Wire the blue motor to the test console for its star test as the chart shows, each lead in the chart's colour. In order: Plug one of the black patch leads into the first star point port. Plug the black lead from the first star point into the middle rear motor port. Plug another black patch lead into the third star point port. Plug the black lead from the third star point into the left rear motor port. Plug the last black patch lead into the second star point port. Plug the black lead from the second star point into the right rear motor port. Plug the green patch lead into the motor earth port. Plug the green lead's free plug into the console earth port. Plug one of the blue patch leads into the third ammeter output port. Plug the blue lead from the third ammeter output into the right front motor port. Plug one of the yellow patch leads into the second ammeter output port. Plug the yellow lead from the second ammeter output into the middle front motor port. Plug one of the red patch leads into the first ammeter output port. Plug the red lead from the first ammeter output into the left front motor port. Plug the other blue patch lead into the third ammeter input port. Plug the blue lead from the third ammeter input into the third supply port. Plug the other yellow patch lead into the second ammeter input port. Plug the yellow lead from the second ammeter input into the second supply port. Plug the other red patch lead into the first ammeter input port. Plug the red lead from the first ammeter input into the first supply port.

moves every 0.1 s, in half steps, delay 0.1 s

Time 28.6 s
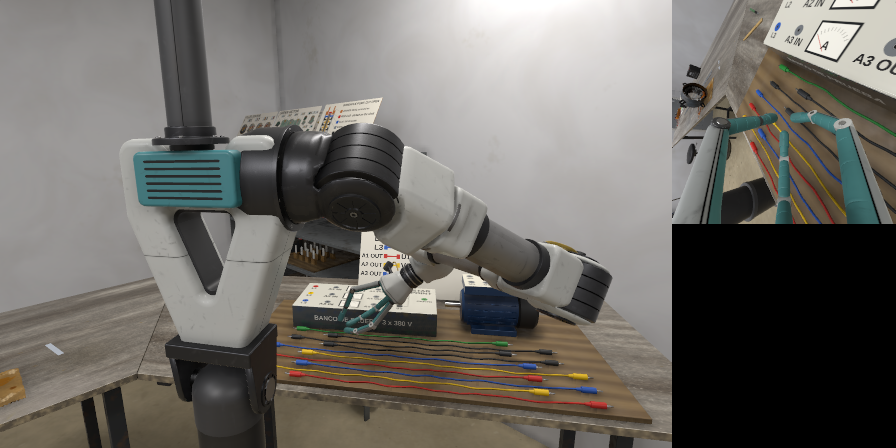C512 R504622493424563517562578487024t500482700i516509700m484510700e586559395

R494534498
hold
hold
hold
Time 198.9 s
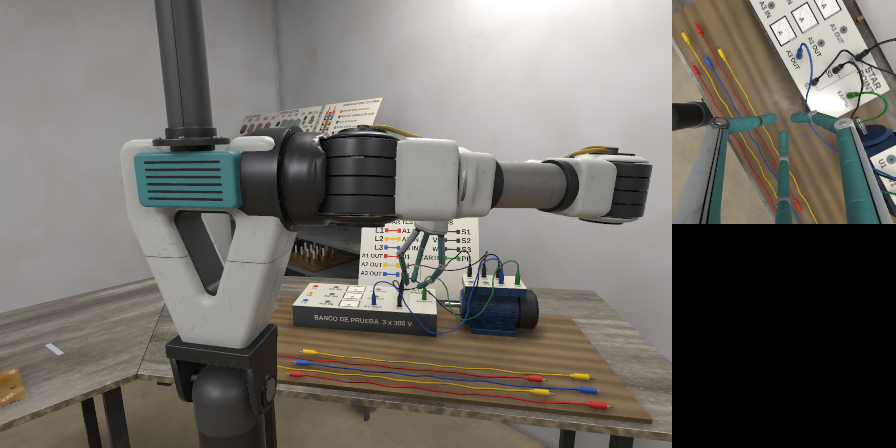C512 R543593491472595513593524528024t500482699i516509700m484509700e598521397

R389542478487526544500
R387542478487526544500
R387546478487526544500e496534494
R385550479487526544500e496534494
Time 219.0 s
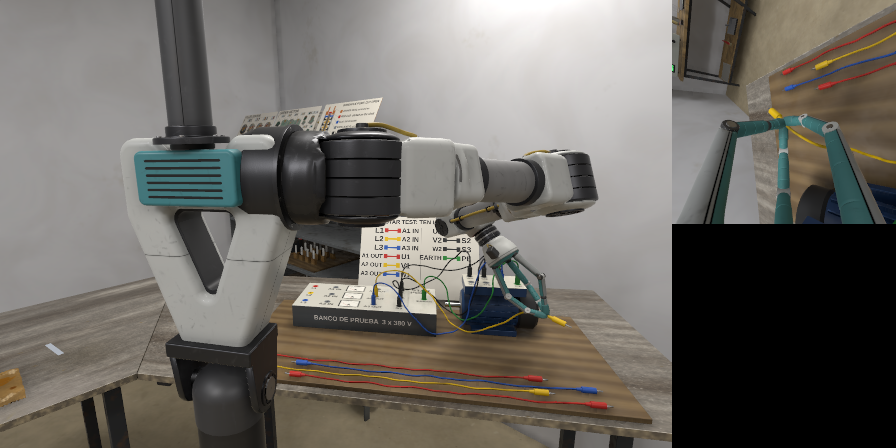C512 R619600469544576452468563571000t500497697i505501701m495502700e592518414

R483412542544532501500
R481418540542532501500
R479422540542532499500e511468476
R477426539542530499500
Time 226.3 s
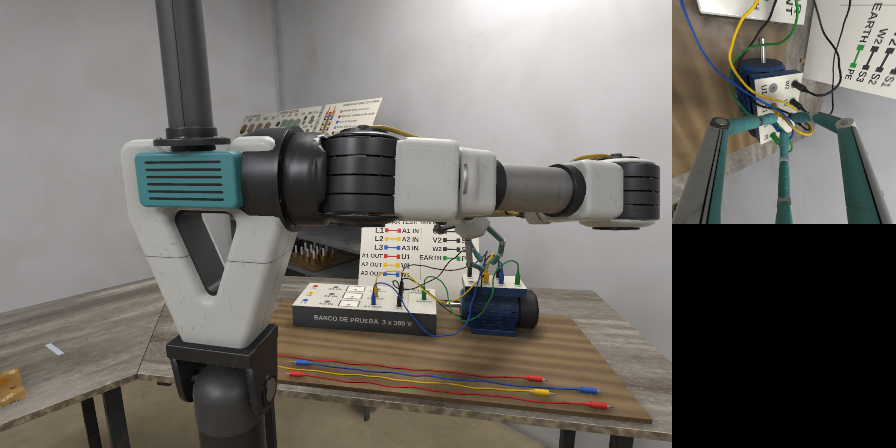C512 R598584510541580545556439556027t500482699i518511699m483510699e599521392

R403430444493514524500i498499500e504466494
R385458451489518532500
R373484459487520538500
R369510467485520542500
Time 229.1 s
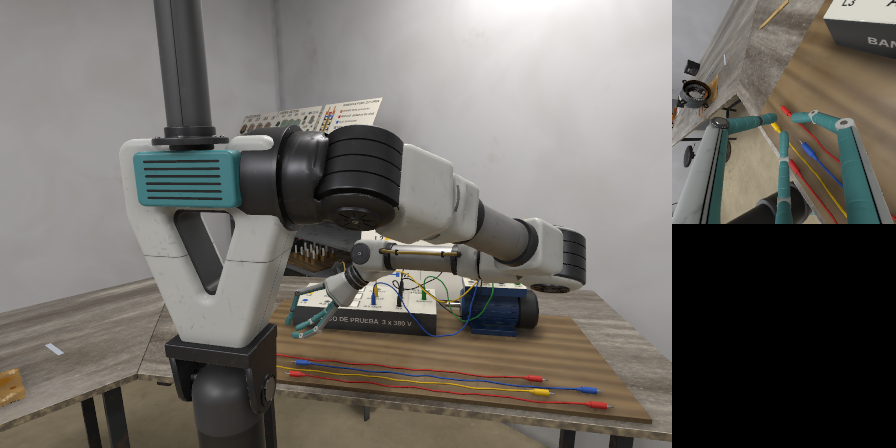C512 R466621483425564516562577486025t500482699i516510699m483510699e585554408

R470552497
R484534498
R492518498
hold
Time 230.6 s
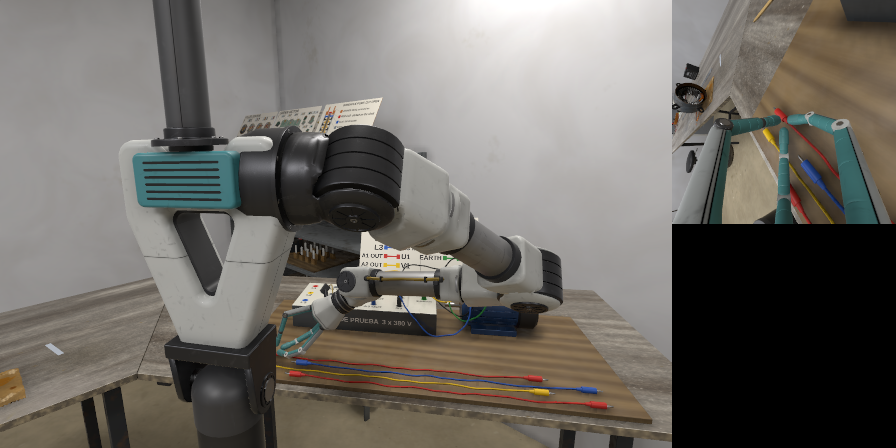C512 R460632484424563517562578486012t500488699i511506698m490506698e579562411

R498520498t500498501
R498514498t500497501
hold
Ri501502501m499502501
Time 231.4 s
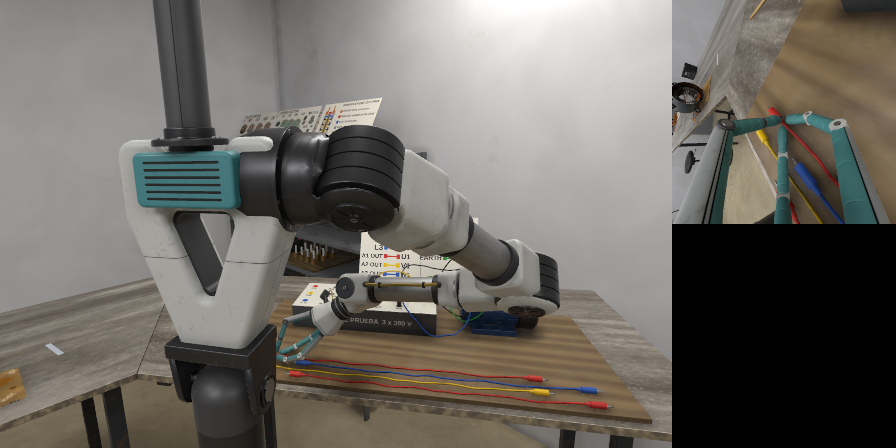C512 R460634484424563517562578486006t500491700i509503699m492503699e578563411

Rt500505500i496500500m505499500
Rt500505500i495499500m505499500
Rt500500499i495499500m506499500
R496494498i494499500m506498500
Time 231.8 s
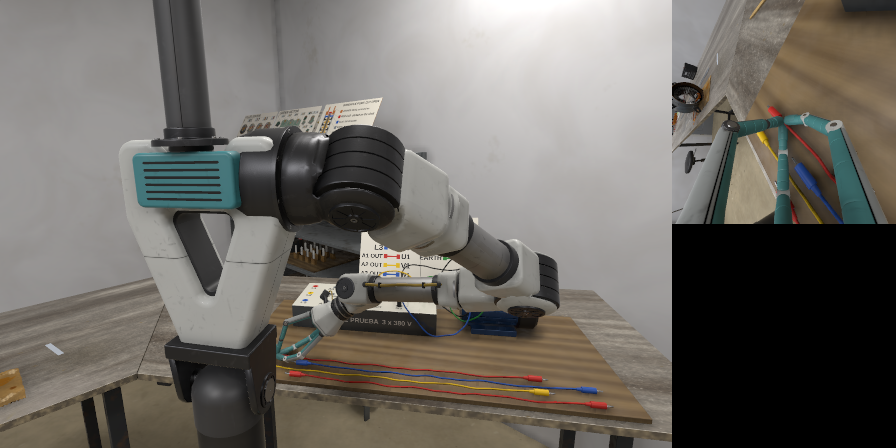C512 R460634484424563517561578486002t500493700i507502700m493502700e578563411

R496486498t500500499i493498499m507498499
R496468498i492498499m508498499
R498448500t500503499i492498497m509497497
R498426498t500511496i482492492m519491492
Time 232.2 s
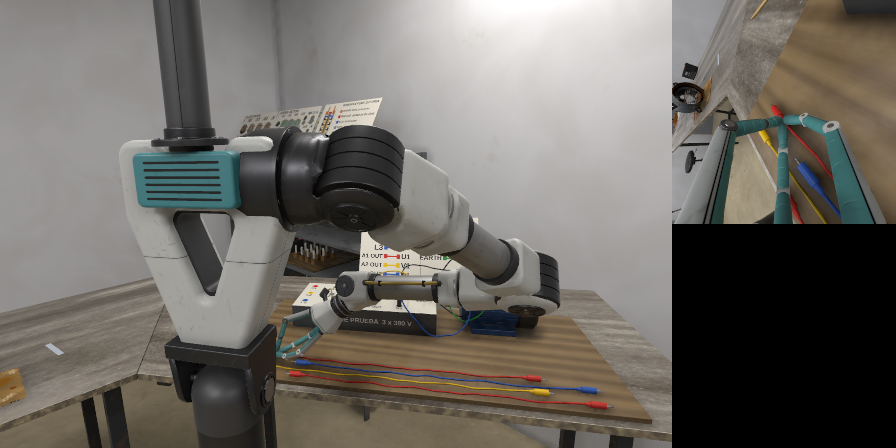C512 R460631484424563517562577486001t500492699i507501701m494501702e579562411

R498412498t500519492i473487485m528486485
R498428498t500520491i470485483m531484483
Rt500519492i470485484
R496482498
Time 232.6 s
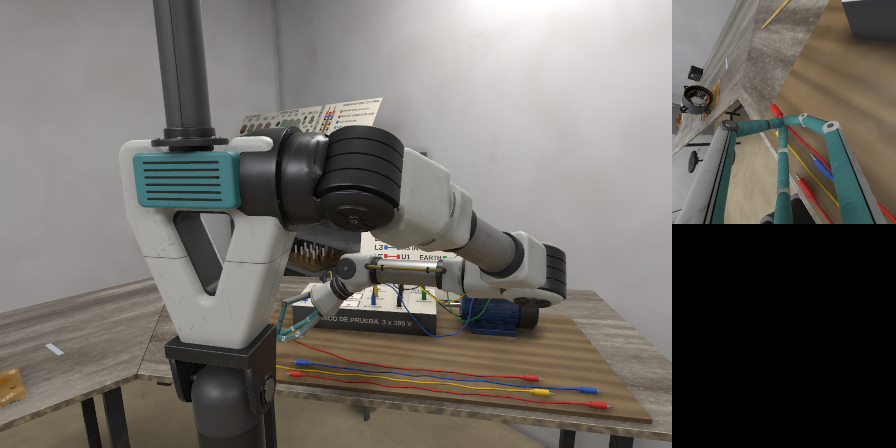C512 R460620484425563517562577486000t500496698i505501701m496501701e581558411

hold
hold
hold
R506474508506494498500t500524489i462480478m538480477e510474508
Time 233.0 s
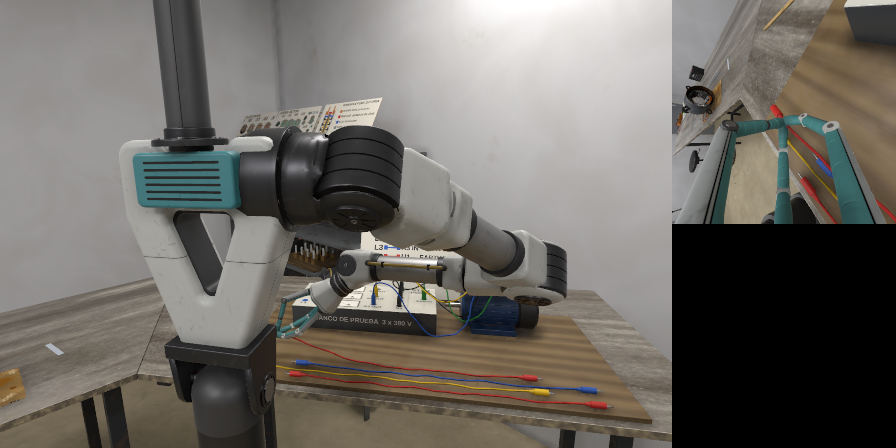C512 R460619484424563517562577486000t500496698i505501701m496501701e581558411

R516450520510488492500t500526488i460479476m539479475
R535430535518478486500i460479475m540478475
R547428547522472482500
R557434555526468477500
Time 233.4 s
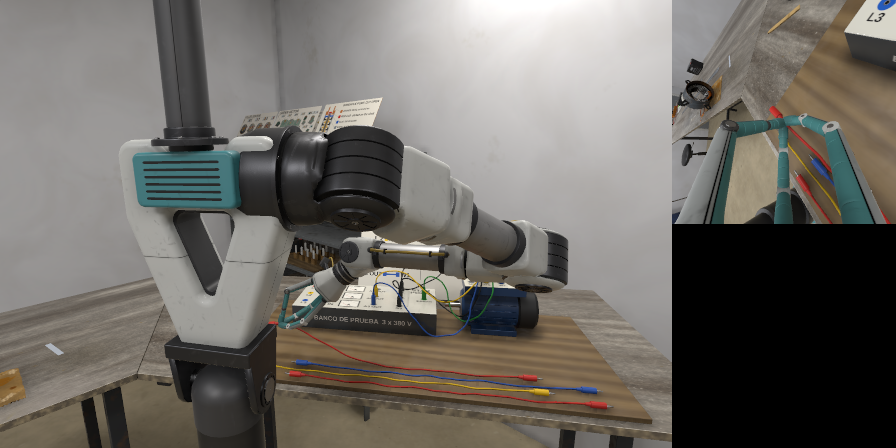C512 R465611488427566515567574497000t500497697i505501700m496501701e583550415

R561442559527466475500
R563448559527464475500
R561452557529464475500
R561456555529464475500
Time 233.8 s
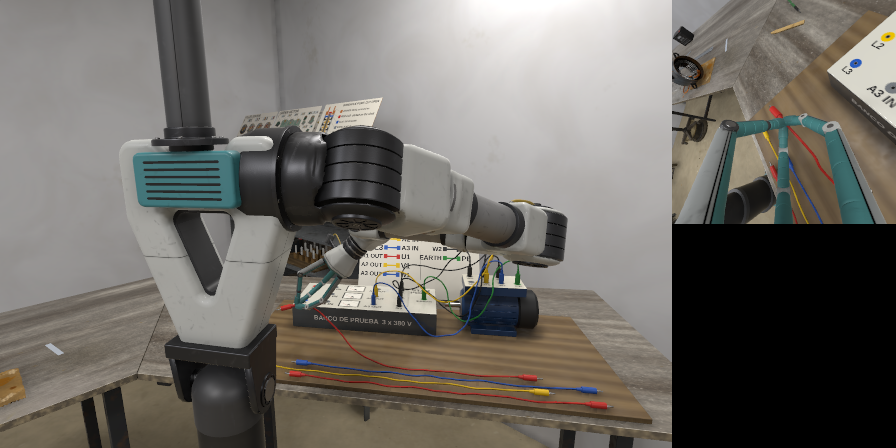C512 R475603497433573513574564521000t500497697i505501700m496501701e584542420

R559460553529466475500
R559462551527466475500
R555462549527466475500e500462518
R555464545527466475500e500460518
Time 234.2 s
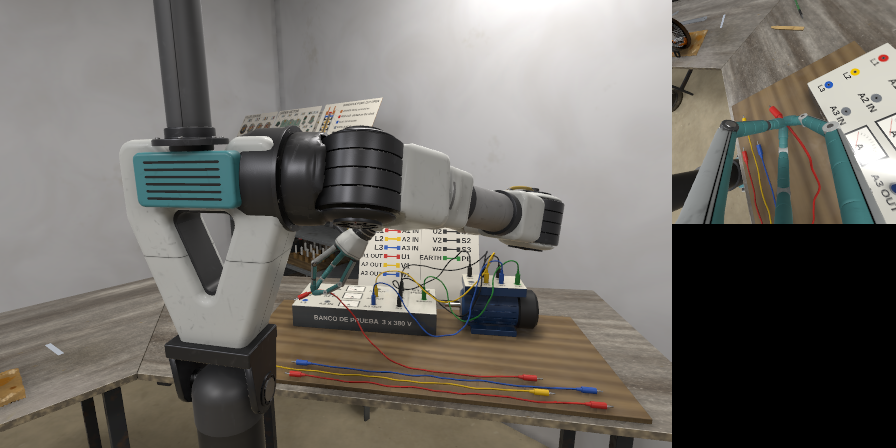C512 R485598506440579513575549544000t500497697i505501700m496501701e584536424

R553464543529466475500
R553466541529466475500
R553468539529466475500
R551468537529466475500
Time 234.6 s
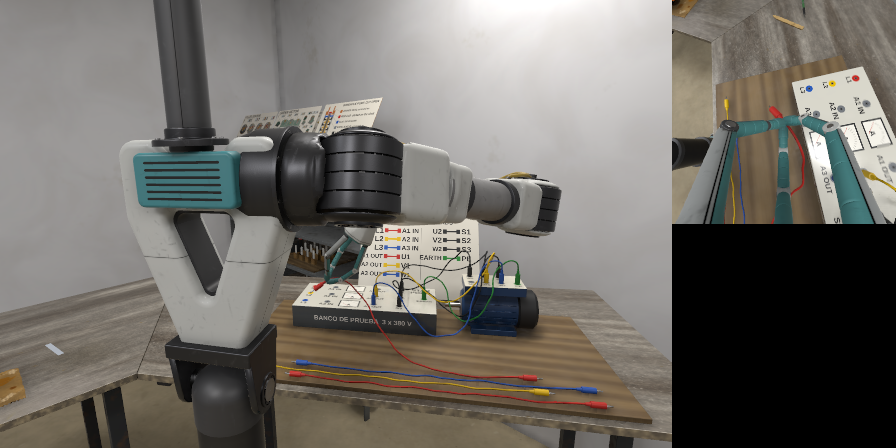C512 R495593513448584515570531564000t500497697i505501700m496501701e583531426

R551470535527466475500
R551470533527466475500
R549472533527466475500
R549472531529466473500
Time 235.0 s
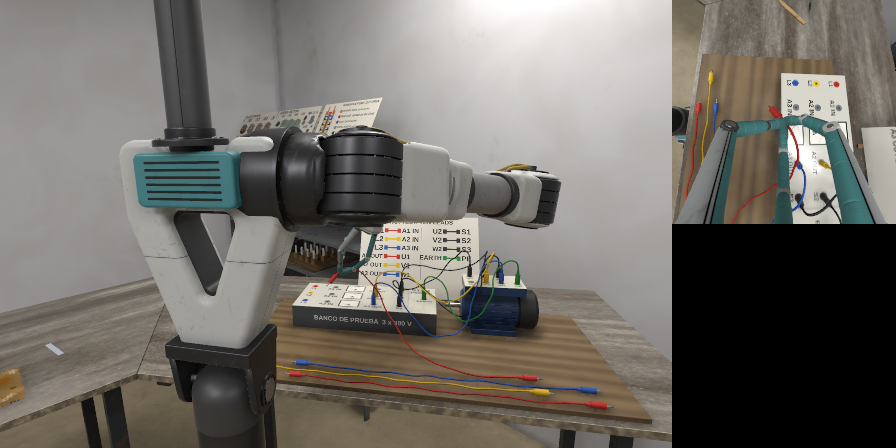C512 R505589520457588520558509581000t500497697i505501700m496501701e584527427

R549474531529466475500
R549476527529466475500
R549476527529466475500
R549478527529466475500
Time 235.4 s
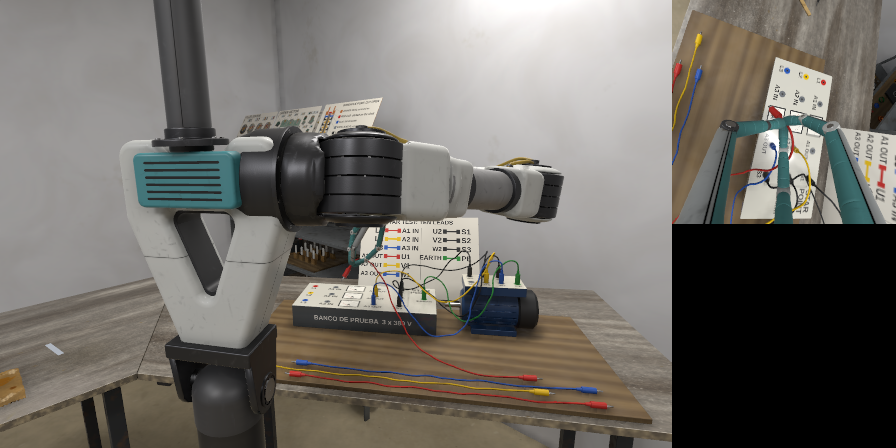C512 R512586524464589526544491590000t500497697i505501700m496501701e585525426

R547478525527466475500
R549482525527466475500
R549484525527466475500e512488484
R551486527529466475500
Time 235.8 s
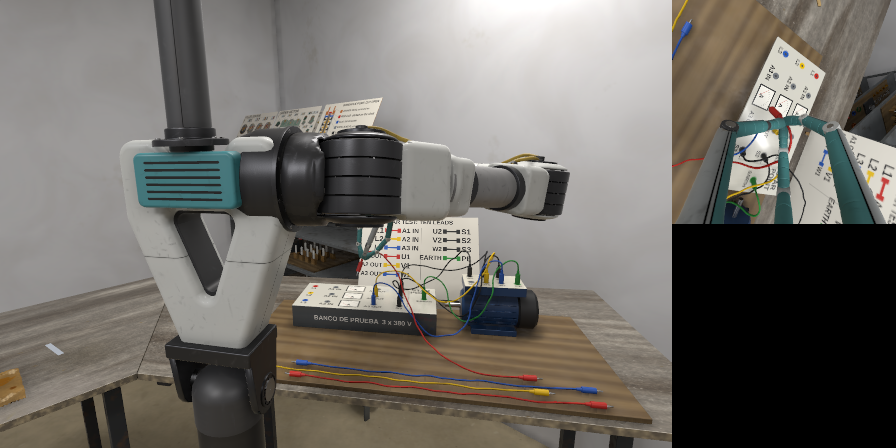C512 R521583529470589534524473593000t500497697i505501700m496501701e586523424

R549488529529464475500
R547492533529464475500
R547498535529466475500
R541506541529466475500
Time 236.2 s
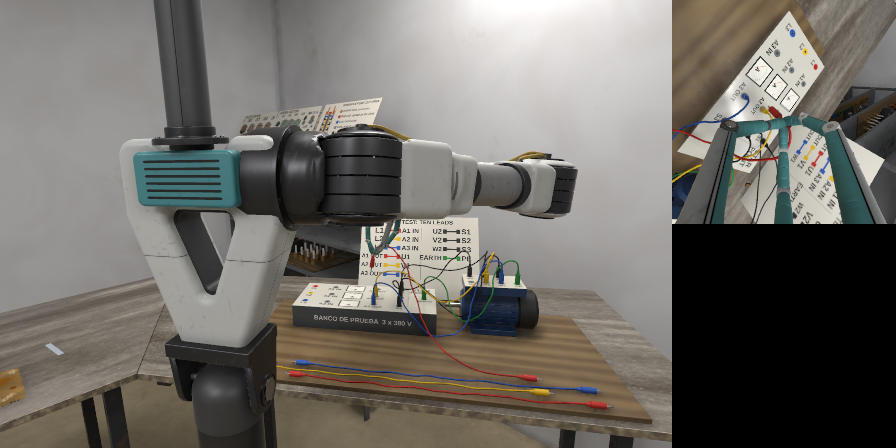C512 R529582535474587542502457590000t500497697i505501700m496501701e588523422

R533516545529466475500
R519530550529466475500
R507544552529466475500
R493560550526470477500
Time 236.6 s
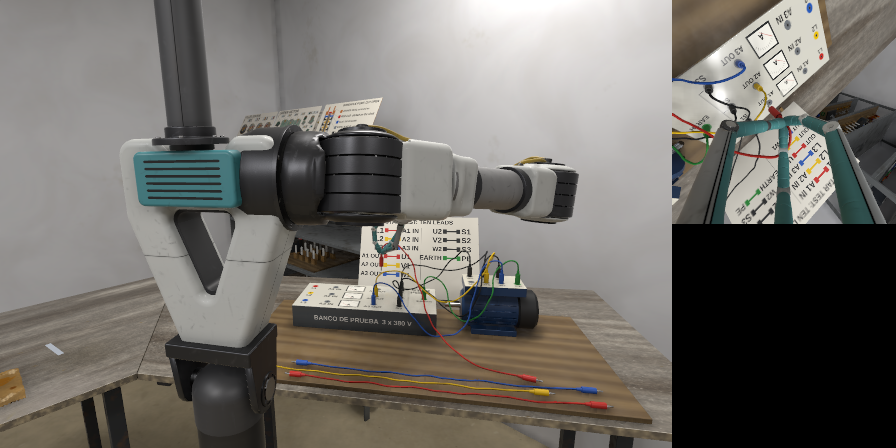C512 R534586543476583551479444580000t500497697i505501700m496501701e587526422

R487570544522476482500
R483568534514484488500e482532516
R485560524
R490538514
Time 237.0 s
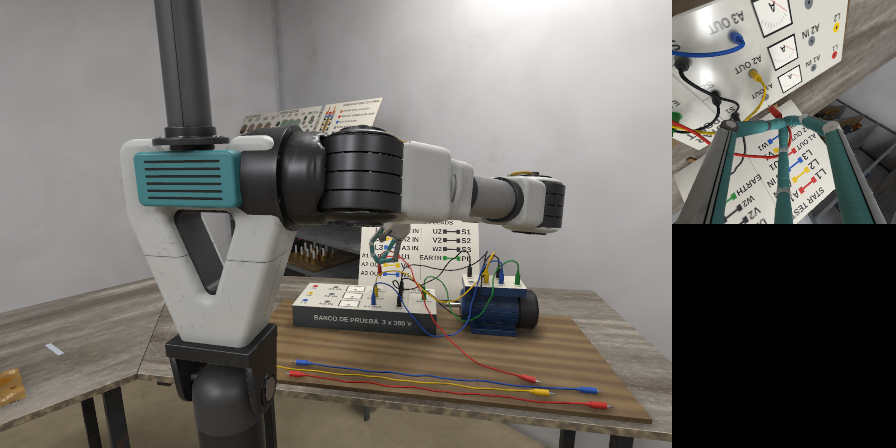C512 R532596550477580556466440572000t500497697i505501700m496501701e584531425

R492520506
R496506502502500500500
hold
hold
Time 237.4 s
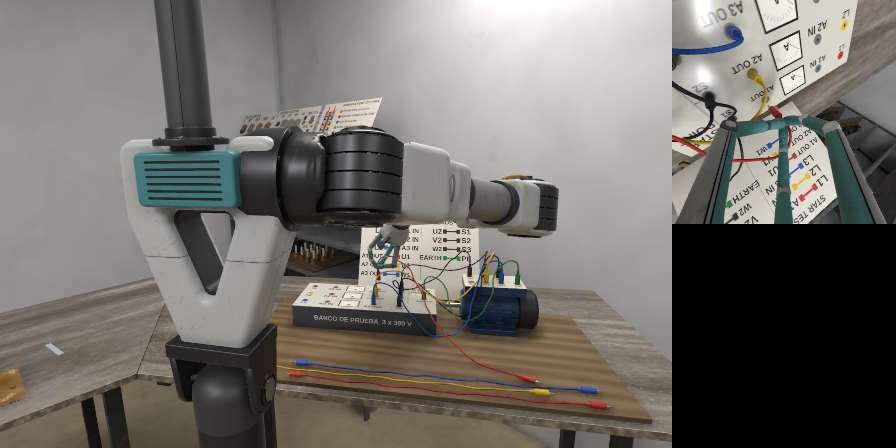C512 R531599551477579556465439572000t500497697i505501700m496501701e583533426

hold
hold
R494504492
R490510486
R490514486
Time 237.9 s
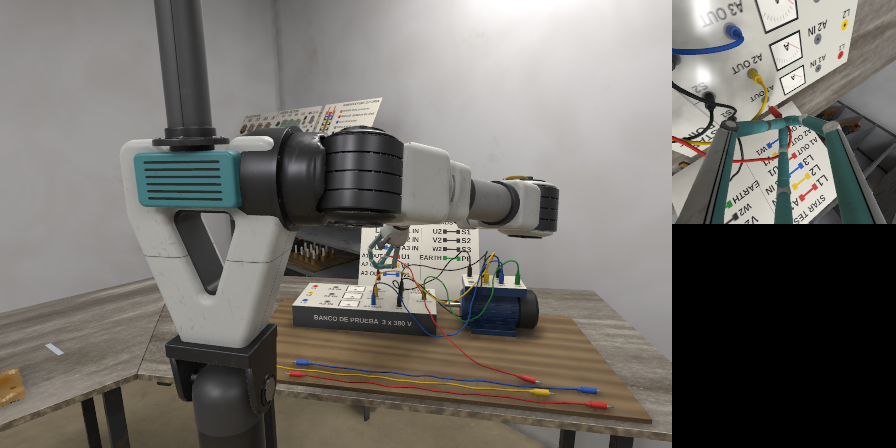C512 R531600550477579556466439571000t500497697i505501700m496501701e583533425

R492512492
R494512500
R496512506
R496514510
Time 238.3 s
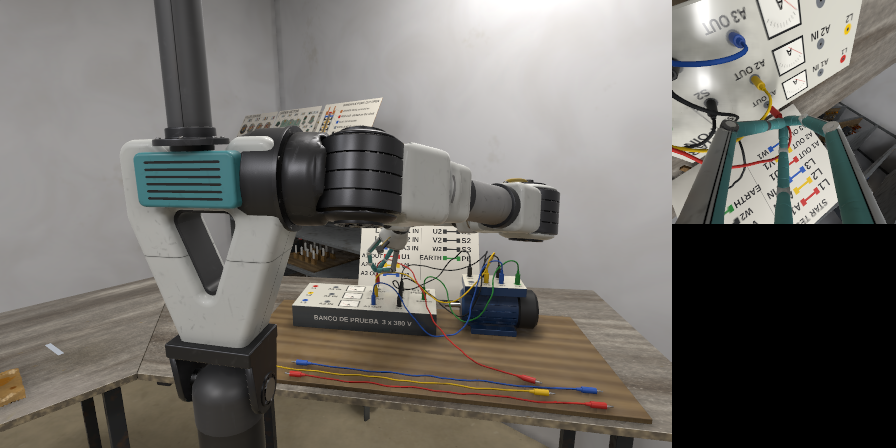C512 R531602550477579556465439571000t500497697i505501700m496501701e583534425

R498514510
R498514504
R500512498
R500508496
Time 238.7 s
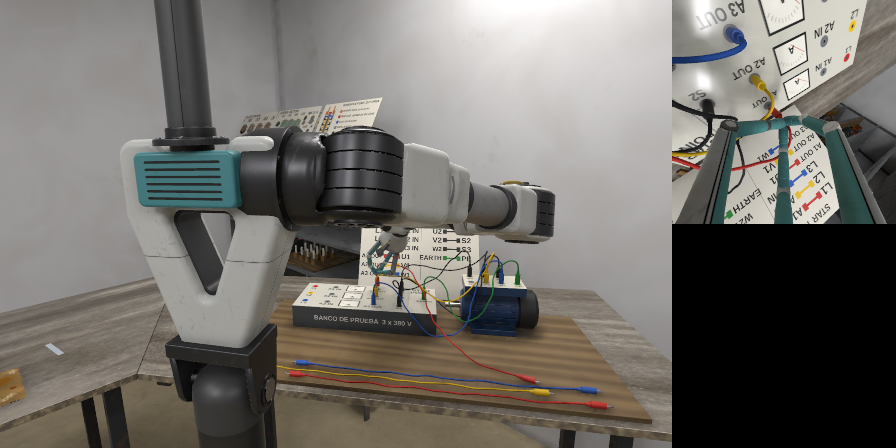C512 R531605551477579556466439571000t500497697i505501700m496501701e582535426

hold
hold
hold
R498502498
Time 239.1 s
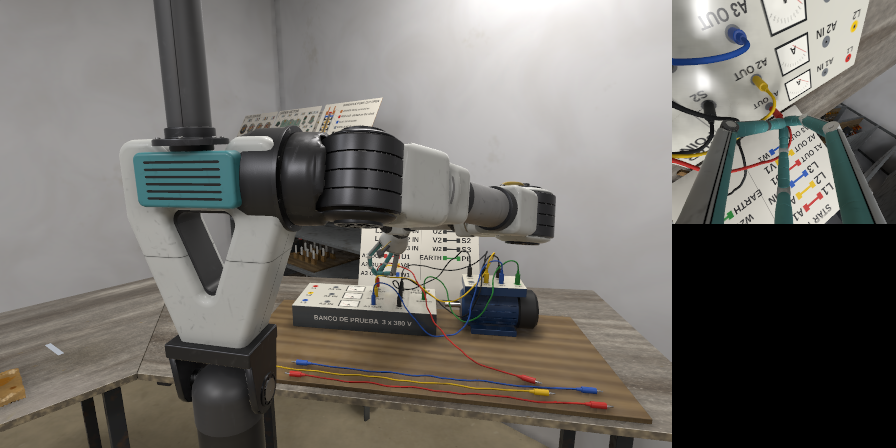C512 R531605551477579557466439571000t500497697i505502700m496502701e582536426

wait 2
R502512498t500532484i452474467m548473466
R504522498t500533482i450472464m550472463
R504530498t500533482
R502534496m550471463
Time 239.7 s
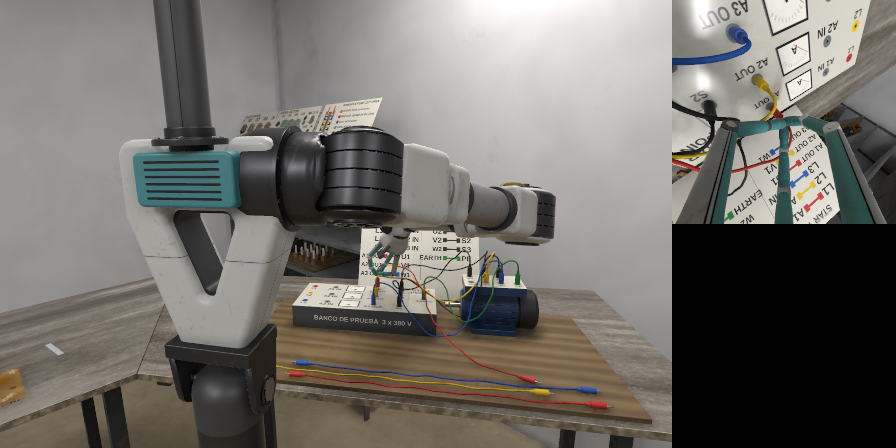C512 R532606551477579557465439571000t500498696i505502700m496502700e582537425

R500532494
R500534492t500530485i452472466m549471465
Rt500525488i457475472m543474471
Rt500521491i463478477m538477476
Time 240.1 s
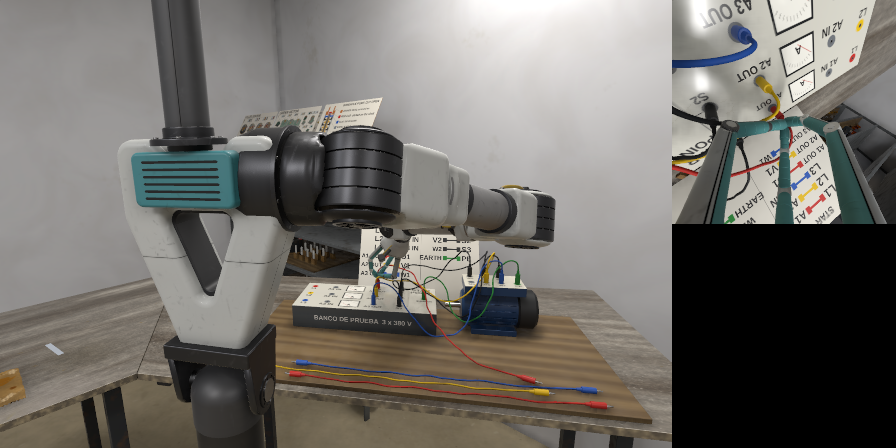C512 R532608551477578558466438570000t500500695i505503700m496503701e582538425

Rt500515494i469481482m532480482
R500522496t500510497i475484487m525484487
Rt500505499i481488491m519487491
Rt500500501i488492495m512491495
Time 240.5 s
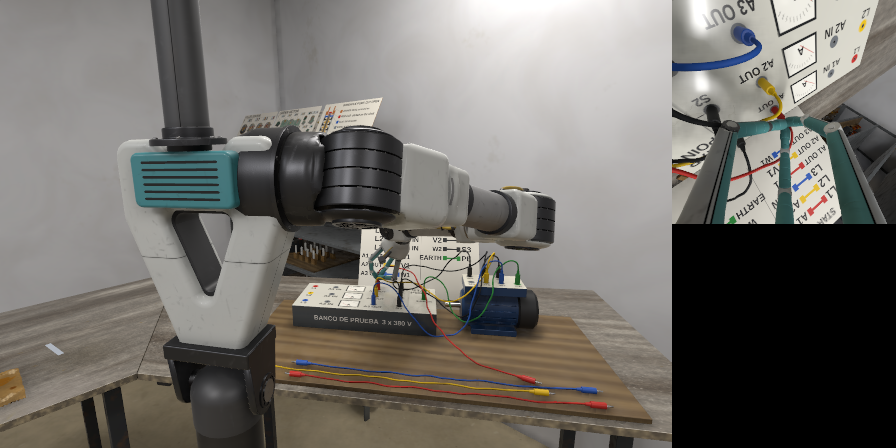C512 R532609551477578558466438570000t500499696i505505701m496504701e582538425

hold
hold
R496510498
R496498500
R494492502m513490494
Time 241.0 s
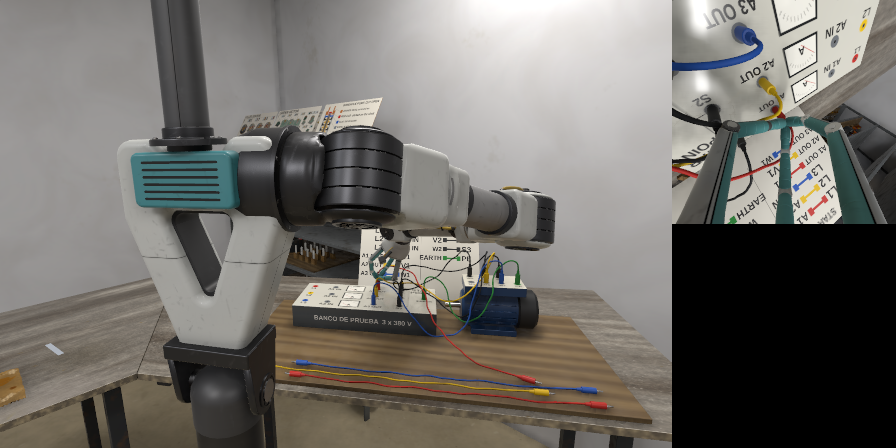C512 R532609551477578558466438571000t500497697i505505701m495505701e582538425

R494488504t500503499i486491494m514490494
R494492502t500500499i491494495m509494495
R496496500t500494501i500500498m500500498
Rt500491502i506504499m493504499
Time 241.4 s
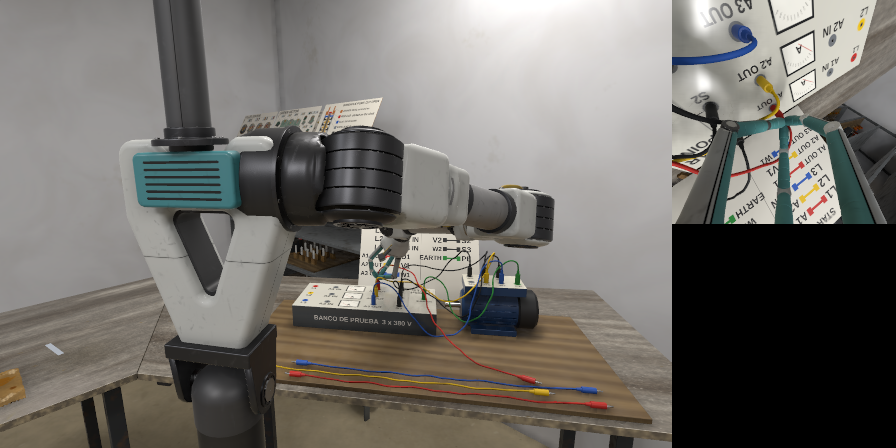C512 R532608551477579557466439571000t500495698i506502700m495502701e582537426

R498496496t500496502i502503500m497503499
R502482488t500493501i506506500m493506500
R507466476t500490500i507505500m491506500
R515440456498498498500t500489500i506503500m491506500e533462465
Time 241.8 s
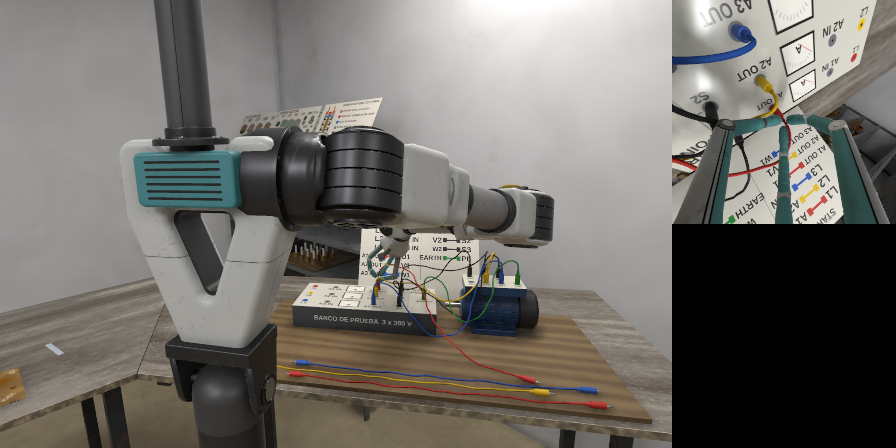C512 R532606550477579557466439571019t500484700i513508699m487508699e583536425

R525422435492498494500t500493500m493504500
R534412419484494486500t500498500m499500500
R544416407474492481500t500503500m502498500
R552436401465490475500t500504500m503498500
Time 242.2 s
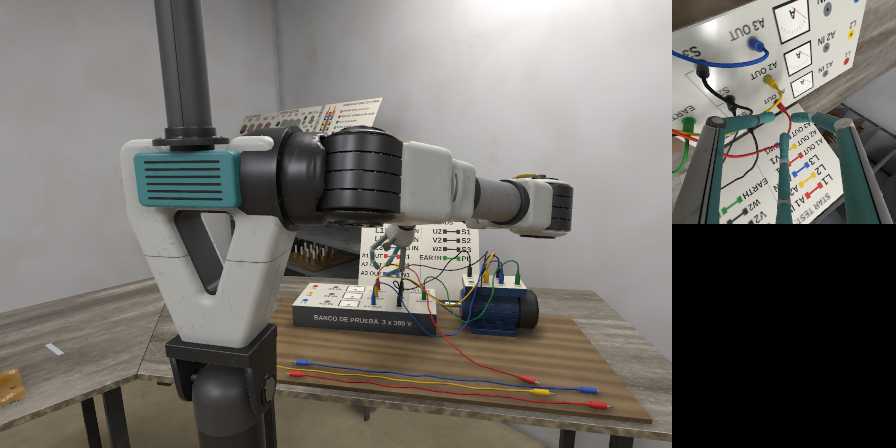C512 R538594539480584551461446574028t500478700i516509700m482510699e589528418

R558458399459488471500
R560480401457488469500
R562494403457488469500
R560504407457488469500e502464502
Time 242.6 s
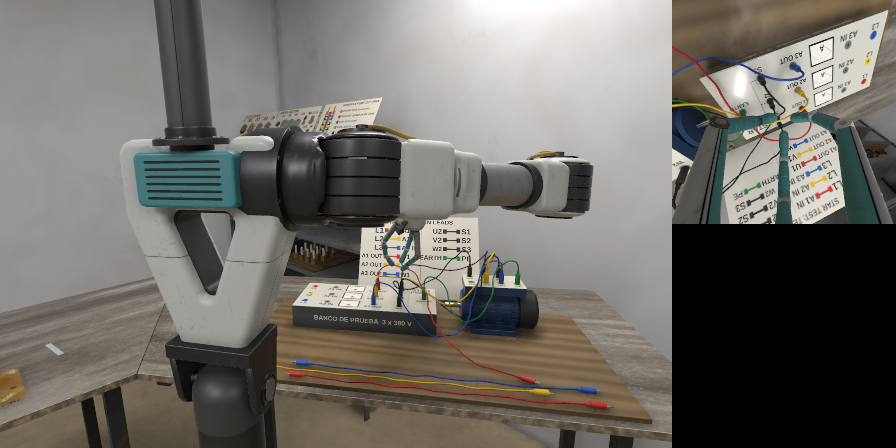C512 R547590525490594534451466580025t500481700i516509700m484509699e591520416

R558512409457488469500
R556516413459488469500
R556520415459488467500
R554522415459488467500
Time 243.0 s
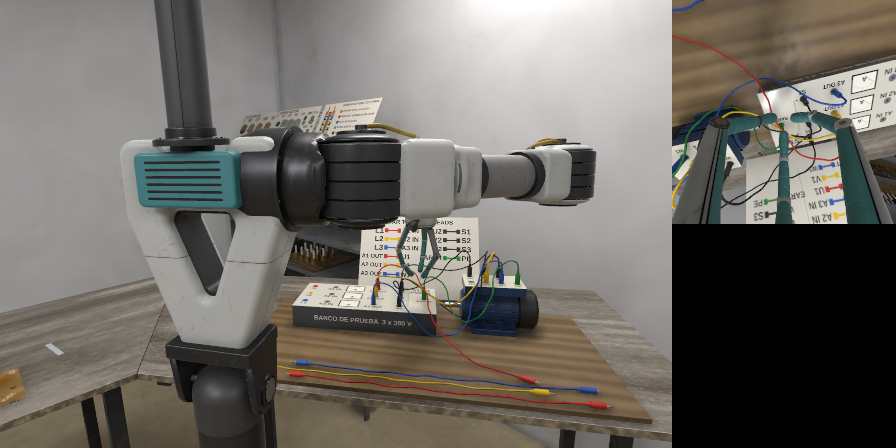C512 R559593507506599510441496581025t500481700i516509700m484509699e591516416

R554524415459488467500
R552526417459490469500
R554526417459490469500
R554530415459490469500
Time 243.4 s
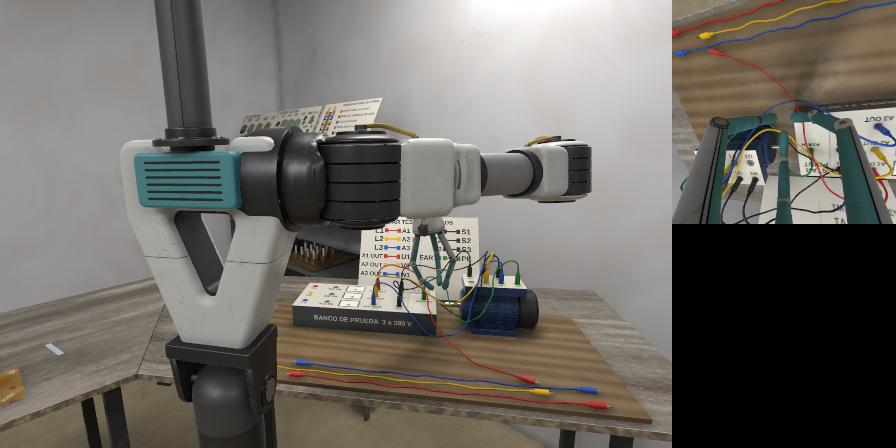C512 R567597495521597492438520576025t500481700i516509700m484509699e590516418

R554532415459488469500e494506510
R554536413459488469500
R554540413459488469500e492500514
R554550413459488467500e490504516
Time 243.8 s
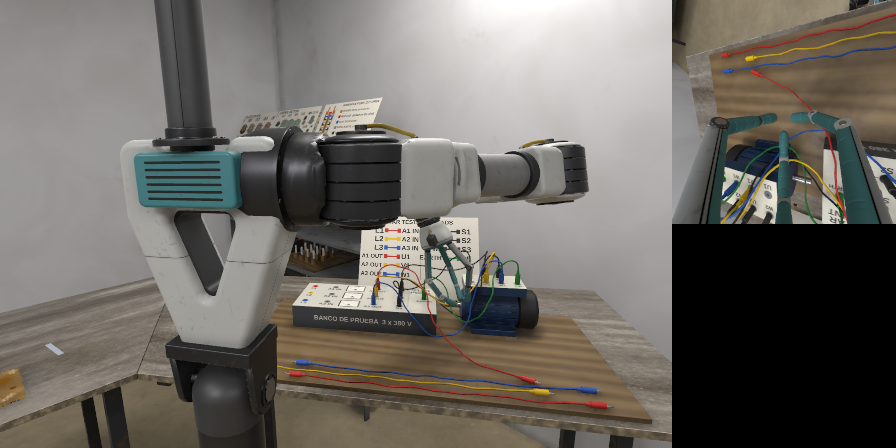C512 R578602480538589473439546565025t500481700i516509700m484509699e589517419

R556558413459488467500e486512522
R554574415459488469500
R552586419461490471500
R545590433469492477500
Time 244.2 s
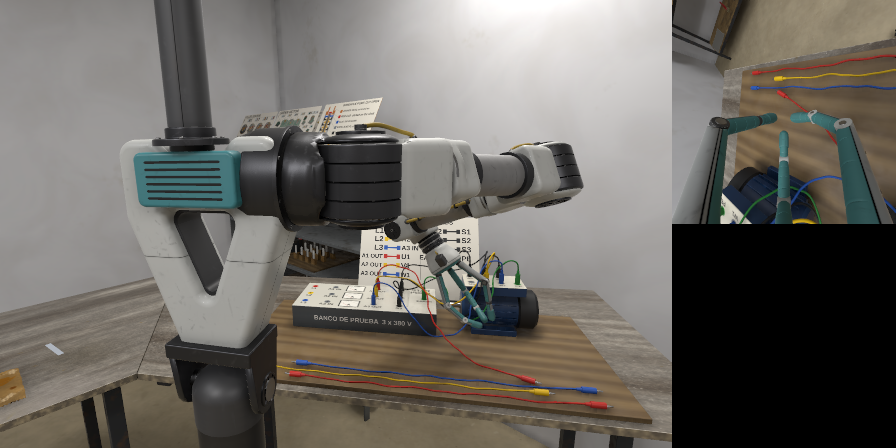C512 R588611466554573458445568549025t500481700i516509700m484509699e587520423

R535584449482494484500
R523570467
R514554478
R506534488
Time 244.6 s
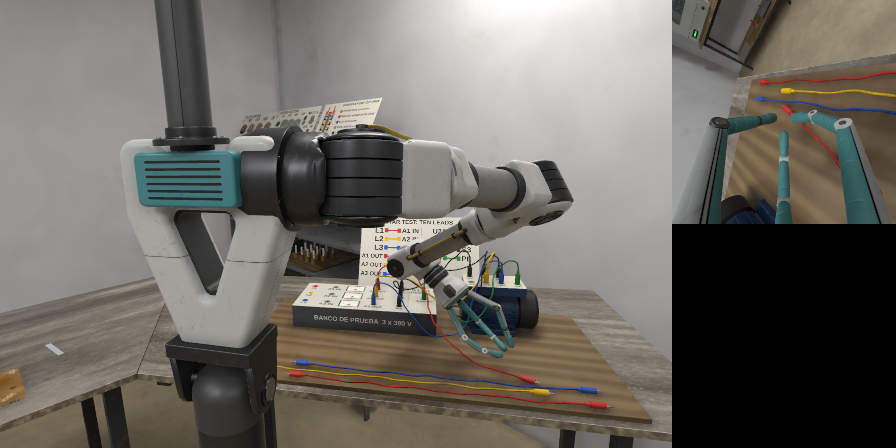C512 R594623458561563452450577539025t500481700i516509700m484509699e585527424

R500518494500500500500
hold
hold
hold
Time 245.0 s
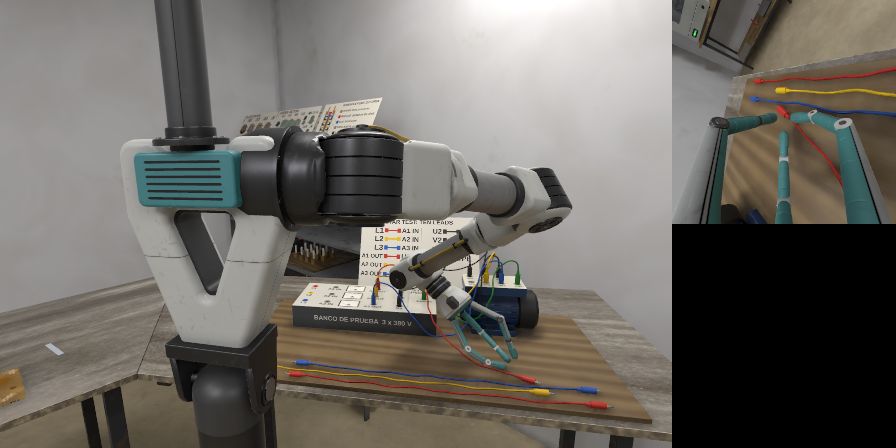C512 R595627457561563452450577539025t500481700i516509700m484509699e585529424

R498496498
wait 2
R506504490500498500500t500504500i497498500m504498500
R512512482t500505498i493496498m506496498
R514520478500496500500t500502500i498499500m501499500
R512524480t500503499i496498499m503498499
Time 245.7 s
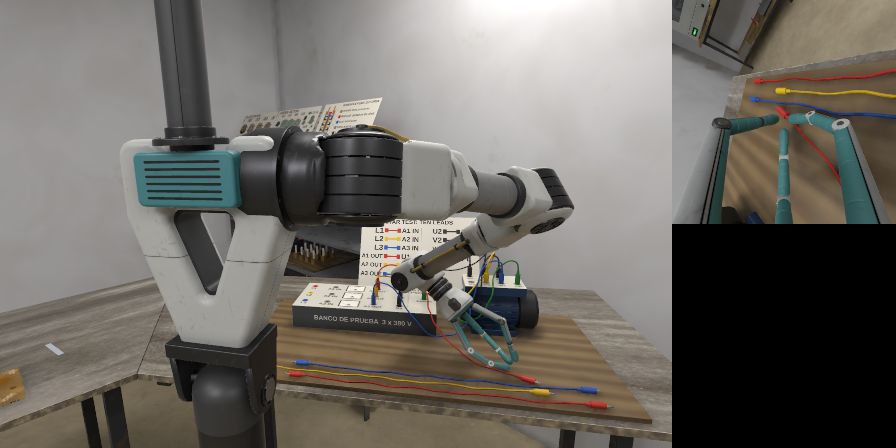C512 R596629455562563453450577538015t500485698i511506699m488506698e586529422

R506526488t500510497i488494496m512494496
R502524494t500501500i498499500m501500500
R498522498t500496502i505503502m496503502e492508510
R498518498e492510510
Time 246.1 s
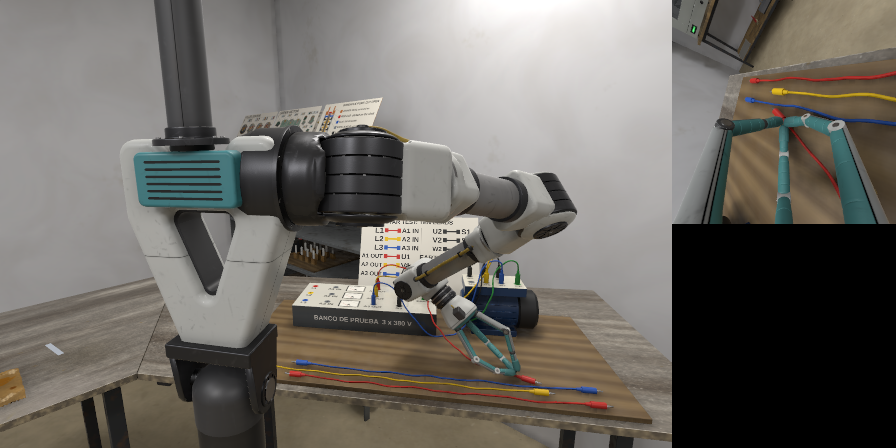C512 R597633454562563454449578538010t500487699i509505698m490506698e586531422

R496512498
hold
R498504496500498500500m498502501
Rt500503500i499501501m501501501
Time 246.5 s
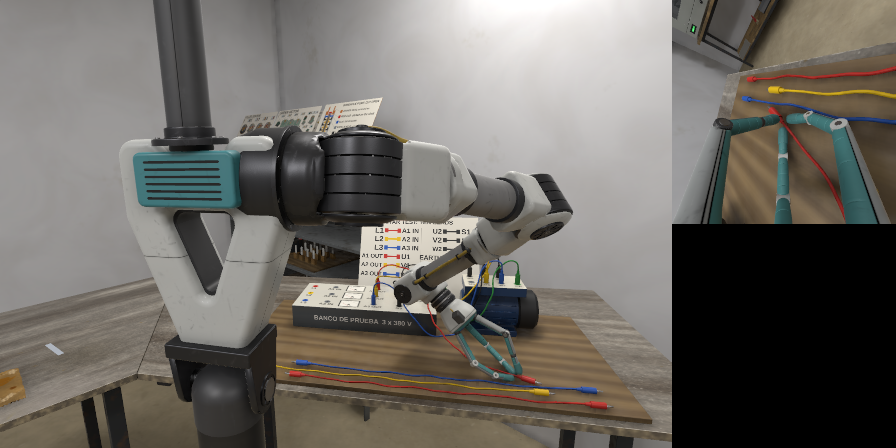C512 R597634454562563454449578538013t500486699i511504699m489504698e585531423

Rt500505500i496500501m503500501
Rt500505500
Rt500505500i495500501m504500501
Rt500505500i495500500m504500501
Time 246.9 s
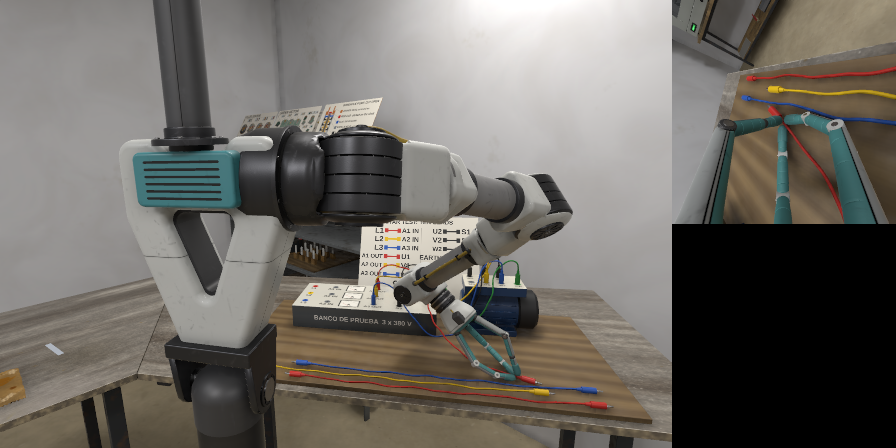C512 R597634454563563454449578537004t500491700i508502699m492502699e585532423

Rt500501500i495499500m505500500
R498498496i494499500m506499500
R498492496i493499500m506499500
R498484496i493498499m507499499
